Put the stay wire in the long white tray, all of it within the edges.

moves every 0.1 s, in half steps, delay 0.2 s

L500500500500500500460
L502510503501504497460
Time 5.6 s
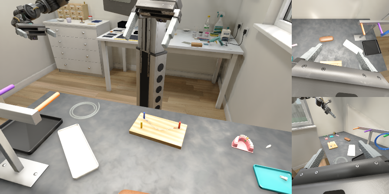C534 R384551448574507433435486426110e349529558 L499532362464575444416500554110e583461405

L507524510500510493460
L511542517500518488460
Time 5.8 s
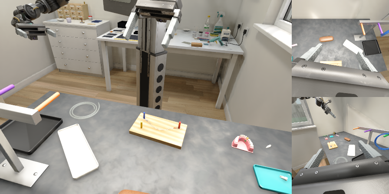C534 R384551448574507433435486426110e349529558 L499532362464575444416500555105e583461405

L517558522500524481469
L518568524500528478500
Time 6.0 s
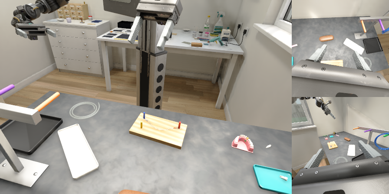C534 R384551448574507433435486426110e349529558 L500537364464576447420504560070e584463405

L518568524502530477500
L518566524501532476500
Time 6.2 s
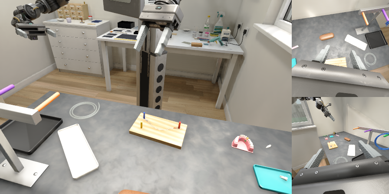C534 R384551448574507433435486426110e349529558 L502543366464579450427510567052e584465404

L518564524501532476500
L517560522501532476500
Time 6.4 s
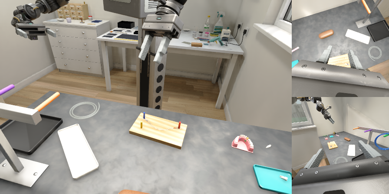C534 R384551448574507433435486426110e349529558 L504550369466582454436515575052e584467404

L517558522501530476500
L517558522502530477500
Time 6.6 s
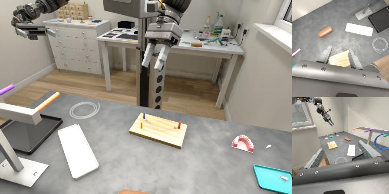C534 R384551448574507433435486426110e349529558 L506557371468585458446520582052e584469402

L517558522502530477500
L517558520501532476500
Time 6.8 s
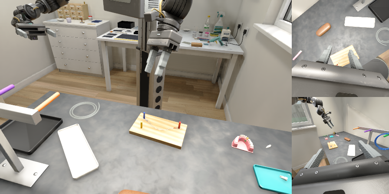C534 R384551448574507433435486426110e349529558 L507561373470587461454523586052e583471401

L517558520499532477500
L516558518499532477500
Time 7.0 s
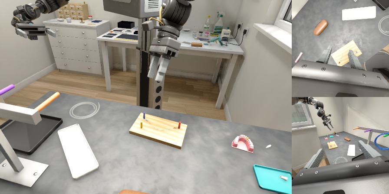C534 R384551448574507433435486426110e349529558 L508567375473590464466526590052e582473400

L516558518502530477500
L514560517502530477500
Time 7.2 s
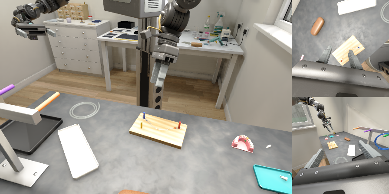C534 R384551448574507433435486426110e349529558 L510573377477592467479529594052e581477398

L514562517501530476500
L514562515499530477500
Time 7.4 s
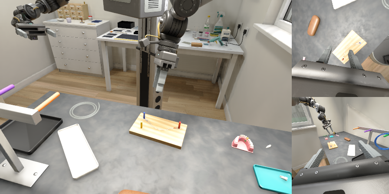C534 R384551448574507433435486426110e349529558 L512581379482594471495529596052e578483395

L514564515501530476500
L514568515501530476500
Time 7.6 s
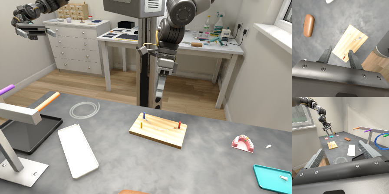C534 R384551448574507433435486426110e349529558 L514587380487595472508529595052e576489393

L513570513499530477500
L512564511501526480500
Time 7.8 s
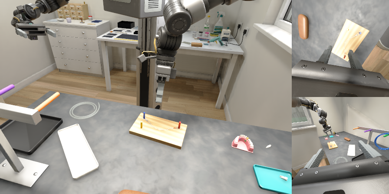C534 R384551448574507433435486426110e349529558 L515592381491596473518528594052e575492392

L510552508502520484500
L505532504501512490500
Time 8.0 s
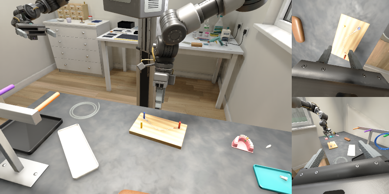C534 R384551448574507433435486426110e349529558 L516600383496596474530526592052e573499391

L502514503
hold
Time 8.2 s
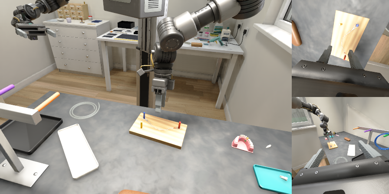C534 R384551448574507433435486426110e349529558 L517605383499597475537524590052e571504390

hold
hold
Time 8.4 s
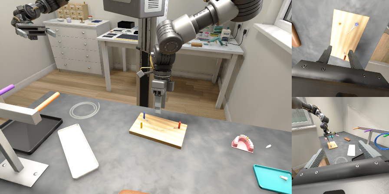C534 R384551448574507433435486426110e349529558 L517606384500597474538524589052e570506390

L498512494504500500464
L496526486510500501500
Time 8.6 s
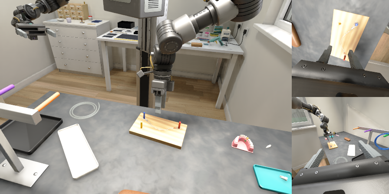C534 R384551448574507433435486426110e349529558 L517605384500597474538524589052e570506390

L494544480517500501500
L494554480524498501500
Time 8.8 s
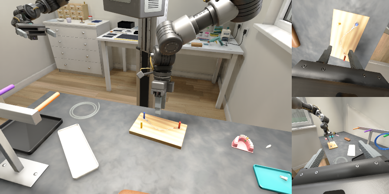C534 R384551448574507433435486426110e349529558 L517608382500597478538521590045e570507390

L495560484526498500500
L497560488526498500500
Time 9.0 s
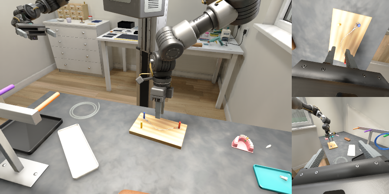C534 R384551448574507433435486426110e349529558 L516613380500599486538513592017e568511390

L498552494519500500500
L499540498510500501500
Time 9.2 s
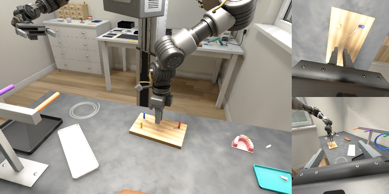C534 R384551448574507433435486426110e349529558 L516620379500600495537505593016e566515390

L498528501
L500518500
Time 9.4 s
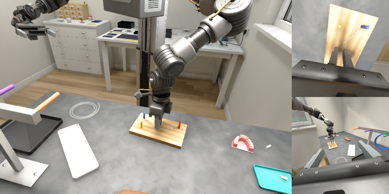C534 R384551447574507433435486426110e349529558 L515623379500600499537501593016e564517389

L500512500500500500500
L500508500
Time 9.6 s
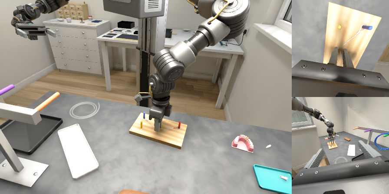C534 R384551448574507433435486426110e349529558 L515626379500600500537500593016e563520390

hold
hold
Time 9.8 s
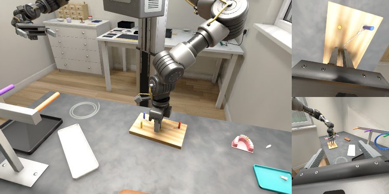C534 R384551448574507433435486426110e349529558 L515627379500600500537500593016e563520390

L500502500500500500484
L500500500
hold
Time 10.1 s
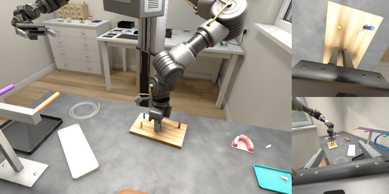C534 R384551448574507433435486426110e349529558 L515627379500600500537500593016e563520390

hold
hold
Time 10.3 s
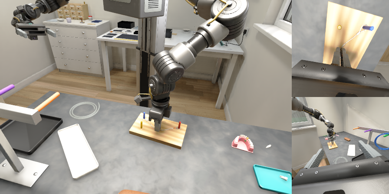C534 R384551448574507433435486426110e349529558 L515627379500600500537500593001e563520390

hold
L501494502
L501484502
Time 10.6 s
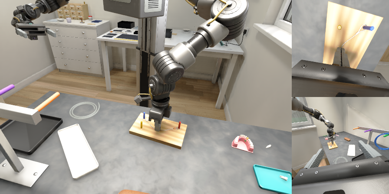C534 R384551448574507433435486426110e349529558 L515627379500600500537500593001e563520390

L501470502
L502460503
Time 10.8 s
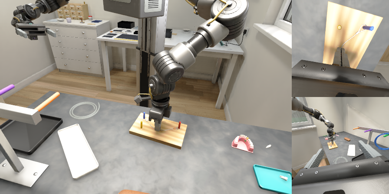C534 R384551448574507433435486426110e349529558 L515627379500600500537500593001e563520390

L503454505
L502450503
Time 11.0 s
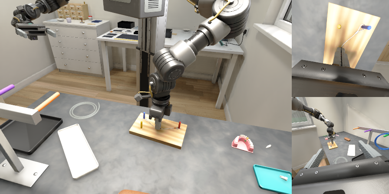C534 R384551448574507433435486426110e349529558 L515623379500600500537500593001e565517389

L500450504
L500450504
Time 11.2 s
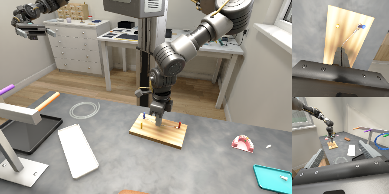C534 R384551448574507433435486426110e349529558 L516618380500600500537500593001e566513389

L502450506
L500452504
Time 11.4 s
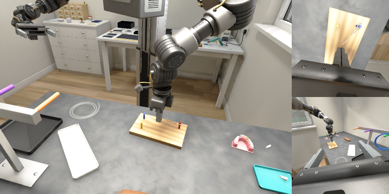C534 R384551448574507433435486426110e349529558 L516613380500600500537500593001e567510389

L502458503
L502466503
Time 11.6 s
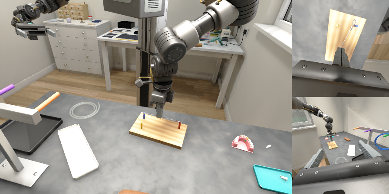C534 R384551448574507433435486426110e349529558 L516609380500600500537500593001e568508389

L501480502
hold
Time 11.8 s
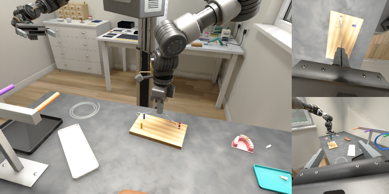C534 R384551448574507433435486426110e349529558 L516605381500600500537500593001e569506389

hold
hold
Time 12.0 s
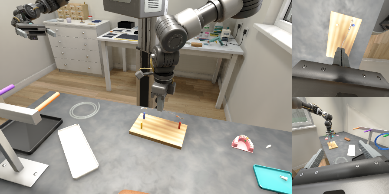C534 R384551448574507433435486426110e349529558 L516602381500600500537500593001e569504389

hold
hold
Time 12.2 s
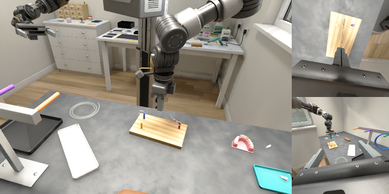C534 R384551448574507433435486426110e349529558 L516602381500600500537500593001e569504389

hold
hold
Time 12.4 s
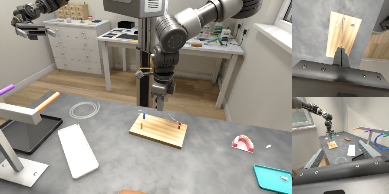C534 R384551448574507433435486426110e349529558 L516602381500600500537500593001e569504389

hold
hold
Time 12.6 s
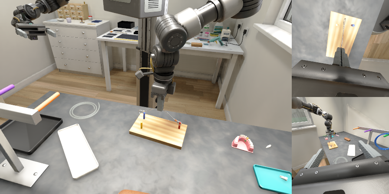C534 R384551448574507433435486426110e349529558 L516602381500600500537500593001e569504389

hold
hold
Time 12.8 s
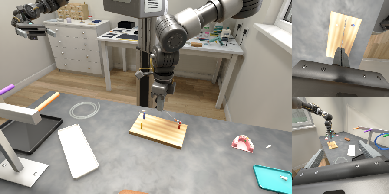C534 R384551448574507433435486426110e349529558 L516602381500600500537500593001e569504389

hold
hold
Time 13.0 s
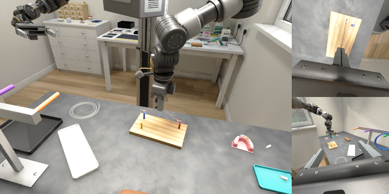C534 R384551448574507433435486426110e349529558 L516602381500600500537500593001e569504389

hold
hold
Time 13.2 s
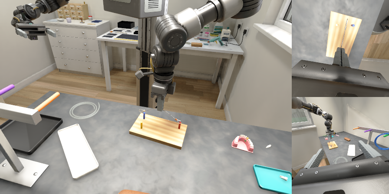C534 R384551448574507433435486426110e349529558 L516602381500600500537500593001e569504389

hold
hold
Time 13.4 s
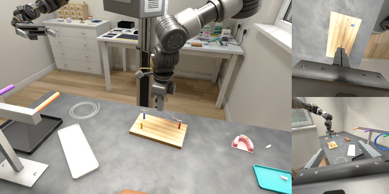C534 R384551448574507433435486426110e349529558 L516602381500600500537500593001e569504389

L483496496498502501500
L464492492497506499500
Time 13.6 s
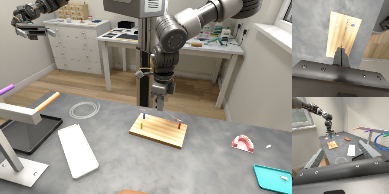C534 R384551448574507433435486426110e349529558 L516602381500600500537500593001e569504389

L440488489494510499500
L421488485490514499500e440542477
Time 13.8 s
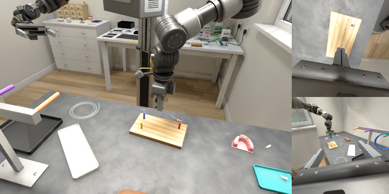C534 R384551448574507433435486426110e349529558 L515602381500600500538501593001e569505389

L403488479487520499500e420538468
L392488477484524498500e402528463
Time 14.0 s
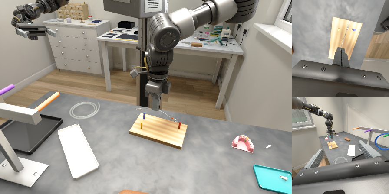C534 R384551448574507433435486426110e349529558 L508601379500600497542503591001e562511386

L387492476484526498500e393518464
L387496476483526499500e391506468
